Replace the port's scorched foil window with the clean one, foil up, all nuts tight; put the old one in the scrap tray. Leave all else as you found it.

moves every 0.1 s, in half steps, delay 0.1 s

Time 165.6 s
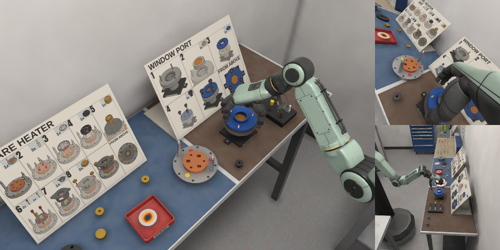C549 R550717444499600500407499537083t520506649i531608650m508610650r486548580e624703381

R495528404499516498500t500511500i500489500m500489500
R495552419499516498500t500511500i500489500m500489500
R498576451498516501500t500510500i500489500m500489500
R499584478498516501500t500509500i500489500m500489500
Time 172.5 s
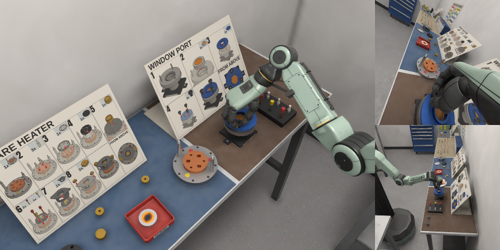C549 R548723450500600500404500471016t520537649i530573650m508572649r487551567e619693395

R497500499500506500500
R498500501500534500500
R498500501500566500500
R498500501502580499500
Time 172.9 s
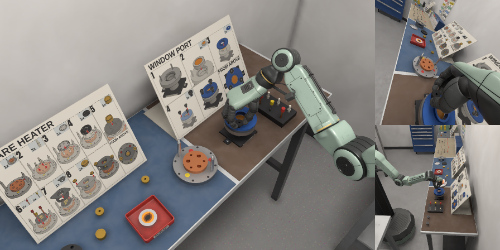C549 R548723450500600500401500489017t519537649i530573650m508573650r487551567e620695393

R498502501502580499500
R498502501500578500500t501514496i500496498m500495498
R499500503501558502500t501507498i500498499m500498499
R499500503503526501500t501500500i500501500m500500501
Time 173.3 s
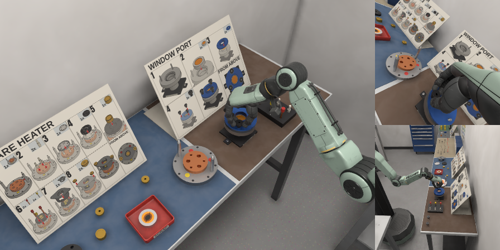C549 R548723450500600499411500545017t518537649i531573649m508573650r487551567e623703381

R498500501502506499500m500501500
Rt500500499i500501500
Rt500500499i500502500m500501499
Rt500499500i500502500m500502500
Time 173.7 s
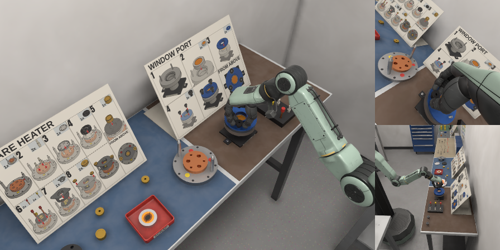C549 R548723450500600500414500551020t519534649i531574649m508574650r487551567e623704378

Rt500496500i500505500m500506500r500499501
Rt500493500i500508500m500509500r500498506
Rt501495500
Rr500499507
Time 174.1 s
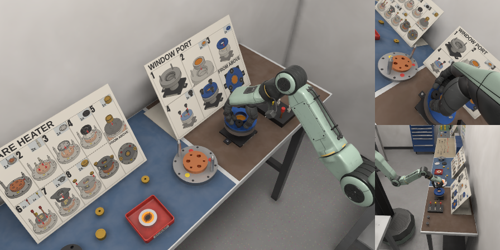C549 R548723450500600500414500551033t519529649i531581649m508581649r487550570e623704378

Rt501500500r500499507
Rr500499506
hold
R500498500
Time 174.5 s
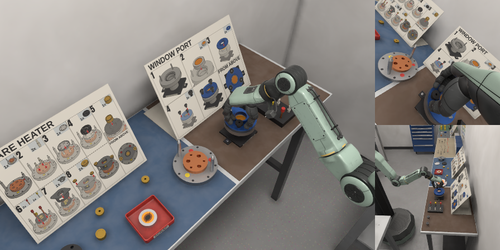C549 R548723450500600500414500551036t520528649i531583649m508583649r487548579e623704378

Rr500500501
hold
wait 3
R476496495
R455496492
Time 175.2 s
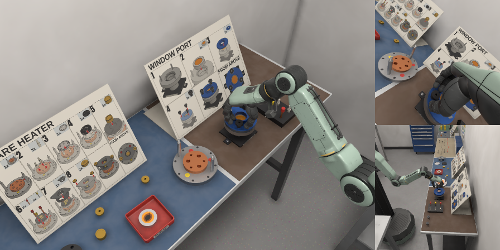C549 R548723450500600500414500551036t520528649i531583649m508583649r487548580e623704378

R451498502
R458498519t500505499
R475498533
R495500544t496508499
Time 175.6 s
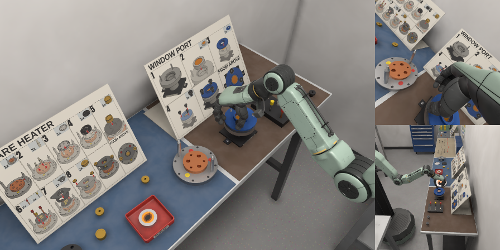C549 R538722451500600500414500551040t523524649i531583649m508583649r487548580e618701381

R520500541
R537500530t492503499
R542502506t494498500
R538502483t497497500
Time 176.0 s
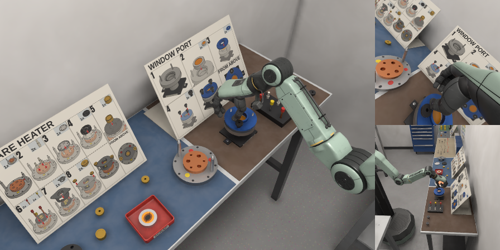C549 R541722458500600500414500551030t519534648i531583649m508583649r487548580e618699385

R523500468t499496501
R502500460t502495501
R481502462t504496501
R466502471t507499501
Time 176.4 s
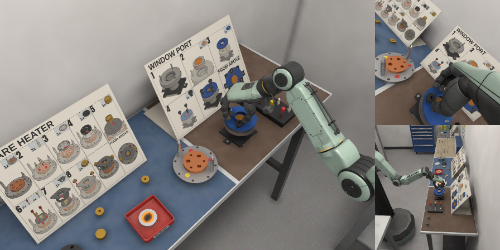C549 R546722453500600501414499551036t512528648i531583649m508583649r487548580e622703380

R457500493t508503500
R456500515t507507500
R471500534t503510499
R493500544t500510499
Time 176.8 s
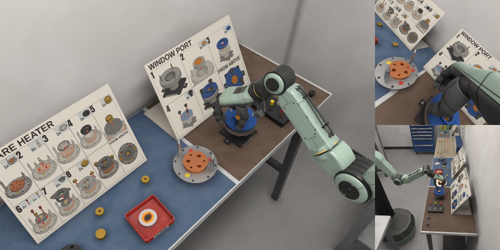C549 R538722450500600500414500551042t522522649i531583649m508583649r487548580e618701380

R520498541t497506499
R536498528t495502499
R542500506t495497500
R537502484t496494501
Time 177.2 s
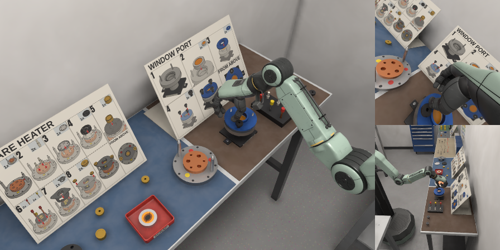C549 R539722458500600500414500551028t524536648i531583649m508583649r487548580e618699385

R523502468t498491502
R506502458t500489502
R484504459t504490502
R465502470t507495501
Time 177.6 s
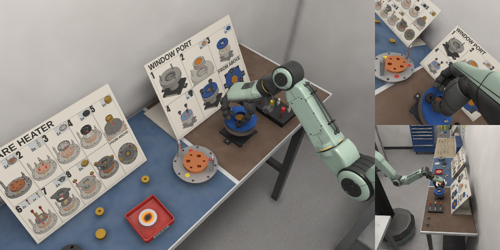C549 R546722453500600501414499551035t513529648i531583649m508583649r487548580e622703380

R455502492t508500500
R458500514t506505500
R476500535t502506499
R497500543t500506499
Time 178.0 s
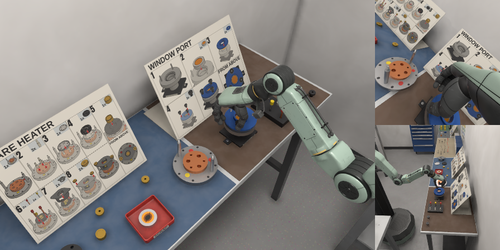C549 R538723450500600500414500551041t523523649i531583649m508583649r487548580e618701380

R520500539t496505499
R536498528t492503500
R544500507500500500500t491498501
R541504484t492493501
